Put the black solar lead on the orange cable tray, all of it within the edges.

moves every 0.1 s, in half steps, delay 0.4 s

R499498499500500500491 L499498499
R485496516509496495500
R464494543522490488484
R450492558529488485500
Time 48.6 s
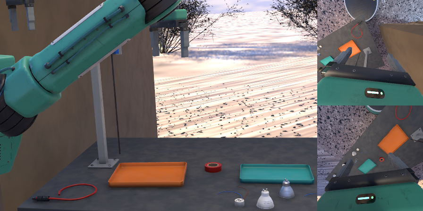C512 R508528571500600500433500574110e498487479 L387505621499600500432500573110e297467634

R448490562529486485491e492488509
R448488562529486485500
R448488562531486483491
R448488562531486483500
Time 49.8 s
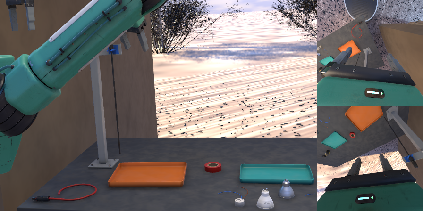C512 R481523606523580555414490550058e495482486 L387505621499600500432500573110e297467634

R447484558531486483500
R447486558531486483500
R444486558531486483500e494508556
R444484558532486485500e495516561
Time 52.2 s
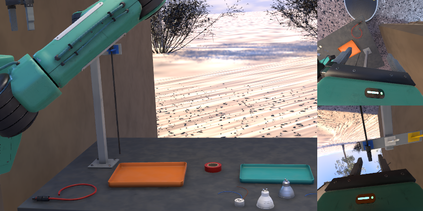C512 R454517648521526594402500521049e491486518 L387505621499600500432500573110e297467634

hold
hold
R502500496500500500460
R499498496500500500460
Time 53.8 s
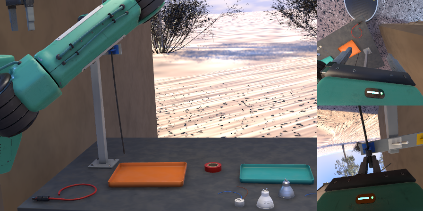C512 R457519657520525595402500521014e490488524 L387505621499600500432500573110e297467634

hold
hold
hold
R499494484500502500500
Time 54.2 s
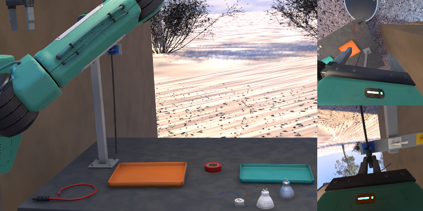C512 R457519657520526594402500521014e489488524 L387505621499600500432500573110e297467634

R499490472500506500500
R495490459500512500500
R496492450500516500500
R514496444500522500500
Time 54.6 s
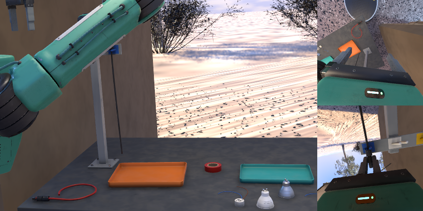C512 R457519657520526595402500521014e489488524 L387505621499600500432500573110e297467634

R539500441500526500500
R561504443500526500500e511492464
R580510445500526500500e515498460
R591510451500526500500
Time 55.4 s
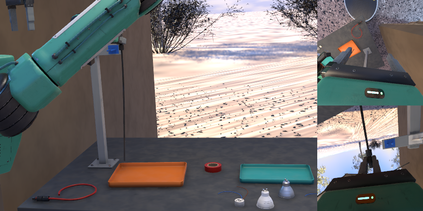C512 R471519635548525584413500549014e491483513 L387505621499600500432500573110e297467634

R574506472500526500500
R559504476500526500500
R549504483500526500500
R536504486499526499500
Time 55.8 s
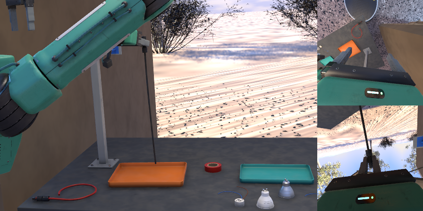C512 R489521628561526575423500563014e495486505 L387505621499600500432500573110e297467634

R525502489499524499500 L499498499
R512500492500514500500
hold
hold
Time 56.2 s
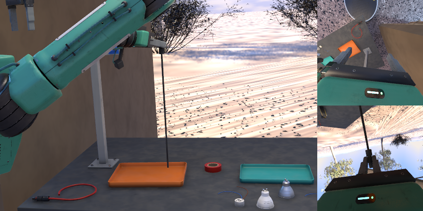C512 R505523622576526559439500579014e496486505 L387505621499600500432500573110e297467634

hold
hold
hold
hold
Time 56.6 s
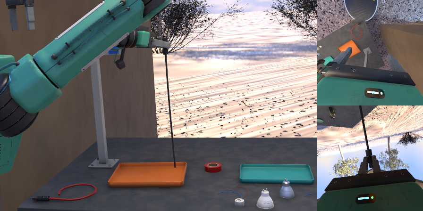C512 R507523621581526552446500584014e495486508 L387505621499600500432500573110e297467634

hold
R500498497
hold
hold
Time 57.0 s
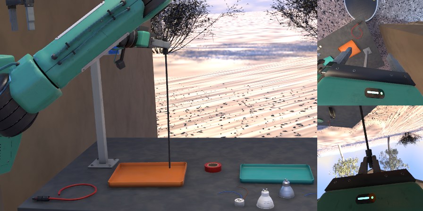C512 R507523621581526552446500584014e495486508 L387505621499600500432500573110e297467634

R499518499
R499548499
R501568504497504508500
R505574512489510518500
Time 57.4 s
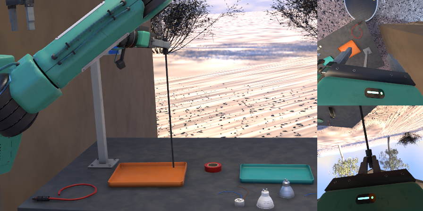C512 R507523621581526553446500584014e495486508 L387505621499600500432500573110e297467634

R504576513483512526500
R501576513483512529500e499526541
R501576510484512530500
R502578509486512529500
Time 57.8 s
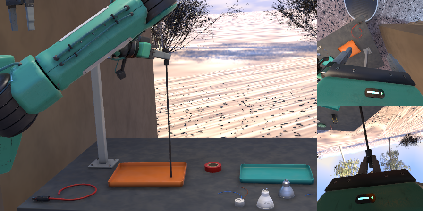C512 R508535622581531550448499585014e496490512 L387505621499600500432500573110e297467634

R502580509487514528500
R502582509487514530500
R502582509487512530500
R501582510488512529500
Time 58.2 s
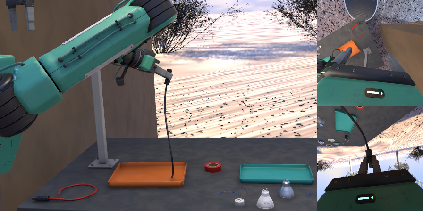C512 R508553626576554537456500590014e497496520 L387505621499600500432500573110e297467634

R502582511491514529500
R504582513491514529500
R502582514491514529500
R503582516493514531500
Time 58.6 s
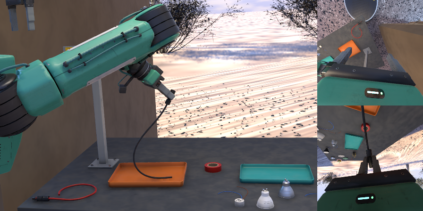C512 R509572628564573523466500594014e498506528 L387505621499600500432500573110e297467634

R502582517493514531500
R502582517494514529500
R501580516497514530500
R499578514498516531500
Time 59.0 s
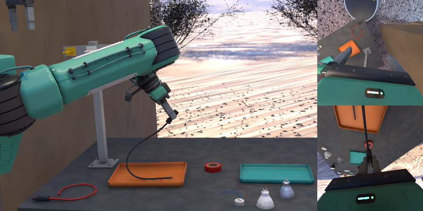C512 R510591632547587511477500597014e498519535 L387505621499600500432500573110e297467634

R498576513497514530500
R497574511498514528500
R494568511500514527500
R493560507500512524500
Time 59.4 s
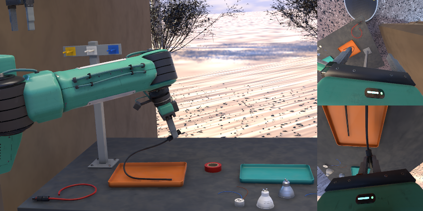C512 R510607636528596504487500599014e496534543 L387505621499600500432500573110e297467634

R490554501500512521500
R490548498500510521500
R490542495502510520500
R489538494502510517500
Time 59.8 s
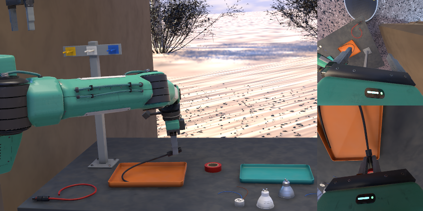C512 R509626639503600500499500600014e492549549 L387505621499600500432500573110e297467634

R492524494501506510500
R495508494
hold
R499500496500500500500
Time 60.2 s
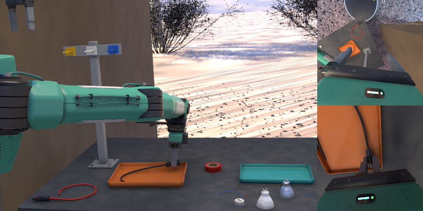C512 R507637639488599501508500600014e487559552 L387505621499600500432500573110e297467634

hold
hold
hold
hold
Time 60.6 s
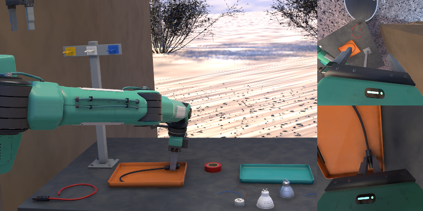C512 R506639639485599502509500600014e486561552 L387505621499600500432500573110e297467634

R500500497500500500515
hold
hold
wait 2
R499478496
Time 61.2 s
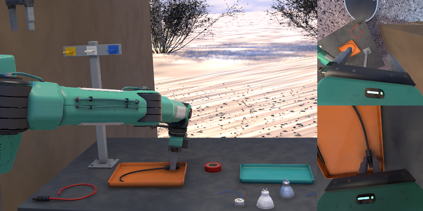C512 R506639639484599501510500600025e486562553 L387505621499600500432500573110e297467634

R499450496500500500525
R500422497
R500404497501500499540
R499392496500500500529
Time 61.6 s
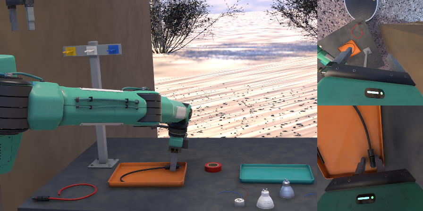C512 R506639639484599501509500600029e486562553 L387505621499600500432500573110e297467634

R499392496
R500422497
R500466497
hold
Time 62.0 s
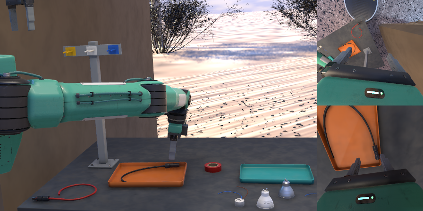C512 R506624639485599502510500600069e491553549 L387505621499600500432500573110e297467634

hold
hold
hold
hold
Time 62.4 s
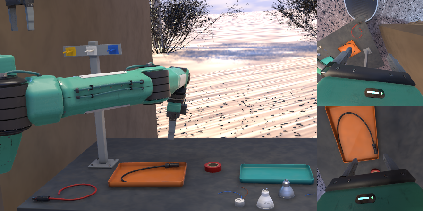C512 R506607639484599501510500600079e492545548 L387505621499600500432500573110e297467634

hold
hold
hold
hold
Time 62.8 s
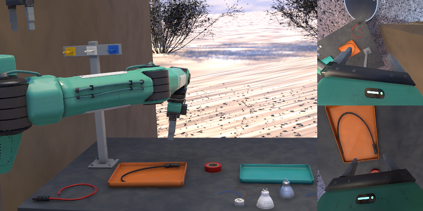C512 R506608639484599501510500600079e492545548 L387505621499600500432500573110e297467634

hold
hold
hold
hold
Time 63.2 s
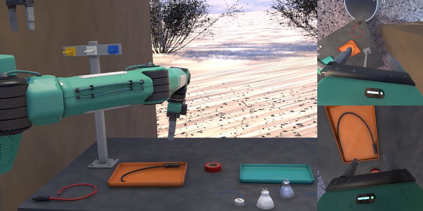C512 R506608639484599501510500600079e492545548 L387505621499600500432500573110e297467634

done
